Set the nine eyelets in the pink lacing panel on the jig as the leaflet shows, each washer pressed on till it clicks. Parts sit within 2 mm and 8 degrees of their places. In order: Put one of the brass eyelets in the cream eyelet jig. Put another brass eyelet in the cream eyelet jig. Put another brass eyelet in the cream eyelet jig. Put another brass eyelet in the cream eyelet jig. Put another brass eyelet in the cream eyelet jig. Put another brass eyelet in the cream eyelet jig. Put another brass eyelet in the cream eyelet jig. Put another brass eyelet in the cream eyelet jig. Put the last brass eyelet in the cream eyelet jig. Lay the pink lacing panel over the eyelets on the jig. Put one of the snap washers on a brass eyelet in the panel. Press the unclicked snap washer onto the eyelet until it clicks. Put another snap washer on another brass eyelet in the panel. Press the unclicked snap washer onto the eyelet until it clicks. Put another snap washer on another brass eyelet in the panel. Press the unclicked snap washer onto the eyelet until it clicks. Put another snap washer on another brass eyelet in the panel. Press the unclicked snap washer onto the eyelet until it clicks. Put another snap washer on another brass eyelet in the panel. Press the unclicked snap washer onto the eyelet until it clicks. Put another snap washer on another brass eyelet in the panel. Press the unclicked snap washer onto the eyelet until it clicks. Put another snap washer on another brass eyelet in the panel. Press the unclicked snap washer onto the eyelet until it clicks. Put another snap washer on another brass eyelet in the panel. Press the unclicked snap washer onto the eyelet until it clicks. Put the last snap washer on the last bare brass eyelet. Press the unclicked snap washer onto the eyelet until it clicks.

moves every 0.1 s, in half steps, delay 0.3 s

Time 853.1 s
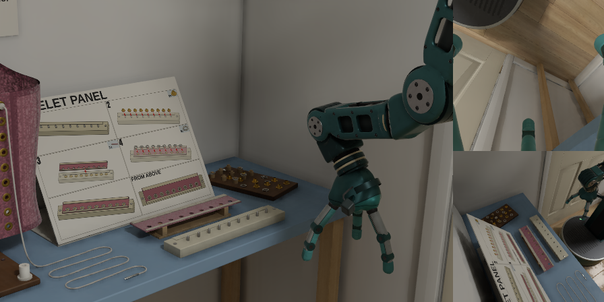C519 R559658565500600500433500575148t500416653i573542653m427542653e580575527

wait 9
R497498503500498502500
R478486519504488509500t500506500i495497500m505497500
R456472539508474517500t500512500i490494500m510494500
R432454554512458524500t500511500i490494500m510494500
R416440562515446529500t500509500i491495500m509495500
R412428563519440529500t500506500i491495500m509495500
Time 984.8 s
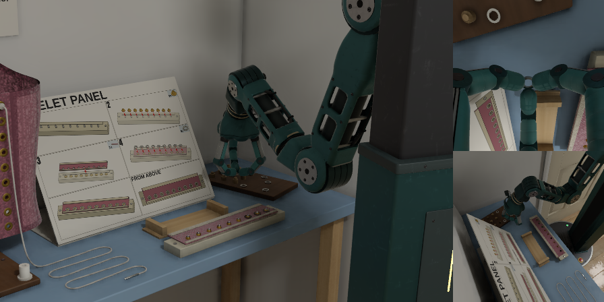C519 R507654648500600501524501403010t500486637i512507637m489506636e550628584

R504508390498462500500
R509516404498468500500
R507522433498476500500
R506524462498484498500
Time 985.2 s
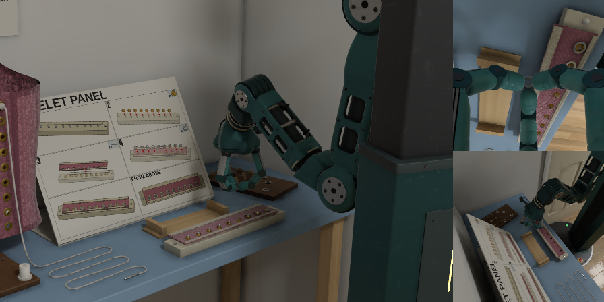C519 R507654624500600501549501413010t500486637i512507637m489506636e561631571

R501520485t500505497i494495495m505497496
R501516496498498500500i494495495
Ri494495495
R500502500i494495495
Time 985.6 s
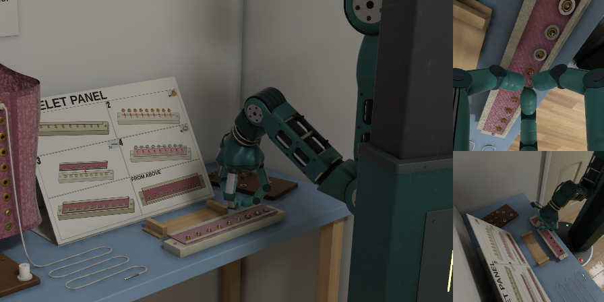C519 R508658611500600501562500422010t500486637i512507637m489506636e569631566

hold
hold
R500512500t500506496i492494494m506496495
R500522500t500509493i488492490m511493491
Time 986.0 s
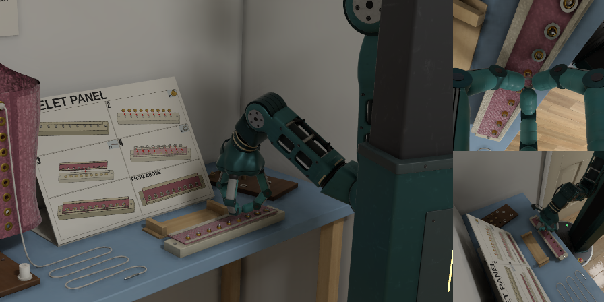C519 R508659611500600500562500422010t500486637i512507637m489506636e569631566

R500524498t500512491i485490487m514492488
R500518500t500509494i488492491m511494492
Rt500503498i496497497m504498497
Rt500499500i501500500m499500500
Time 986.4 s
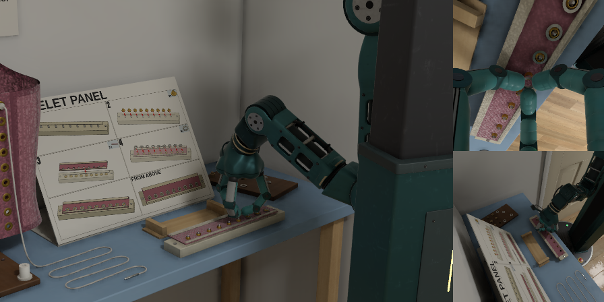C519 R508662611500600500562500422010t500486637i512507637m489506636e571630565

Rt500498500i501501500m499501500
Rt500497500i502501500m498501500
Rt500498500i503502500m497501500
Ri502501500
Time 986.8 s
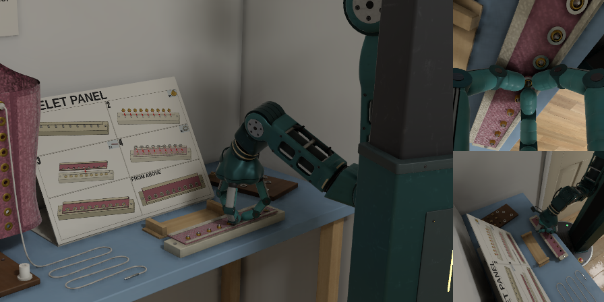C519 R508664611500600500562500422010t500486637i512507637m489506636e571630565

Ri501500499
hold
R500496500
R500492500t500503500i497498500m502499500
Rt500502499i497499499m502499499
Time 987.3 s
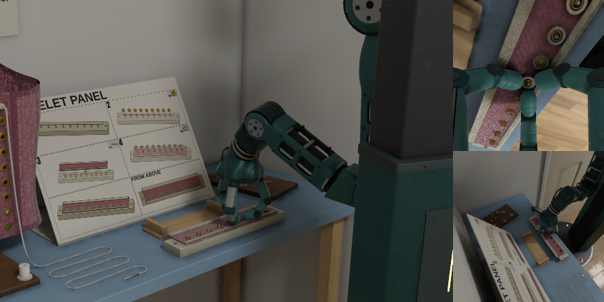C519 R508664611500600500562500422015t500484637i514508637m486508636e571630565

Rt500507495i491495494m509495494
Rt500501500i499500500m501500500
Rt500504497i494497496m505497496
Rt500499502i502501503m498501503
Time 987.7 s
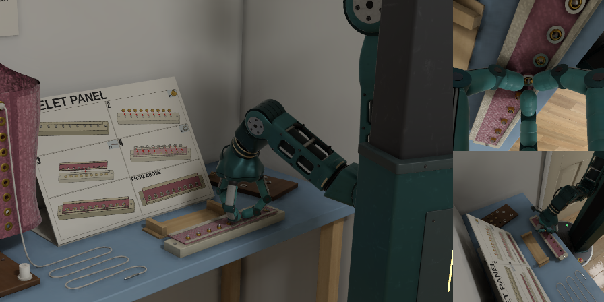C519 R508663611500600500562500422009t500487635i510506635m489506635e571630565

Rt500501499i498499499m502499499
R500502502t500504498i493496496m507496496
R500508502t500499502i502501502m499501502
R500522500
R500530498
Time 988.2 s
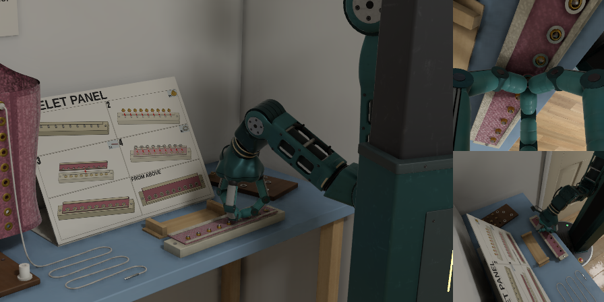C519 R508663611500600500562500422002t500490634i507504634m492504634e571630565

R500526498
Rm497502503
Rt500498503i503502505m497502505
hold
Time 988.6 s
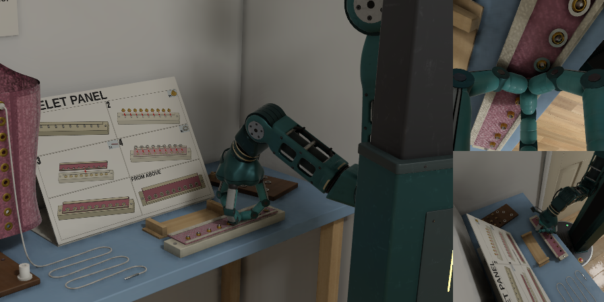C519 R508665612499600501562502422003t500490634i508505633m492505633e572630564

Rt500497504i504502506m496502506
R500520498i504502507m496502507
R500510500t500497505i505503507m495503507
R500498500t500496505i505503508m495503508
R500488500i506503507m494503507
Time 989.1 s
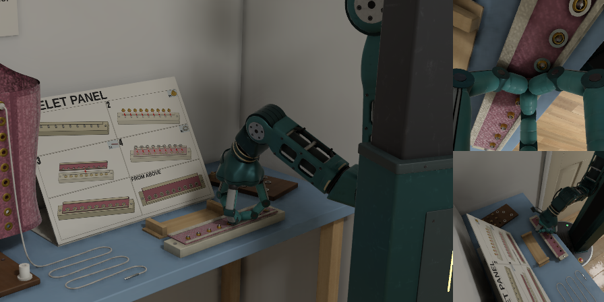C519 R508665612499600501562502422003t500490634i508505633m492505633e572630564

R502480502t500493503i509505506m492505505
R505468511500506500500t500494499i508504500m492505500
R510462526500514500500t500496498i503502497m497502497
R518468553500522500500t500499497i500500496m500500496
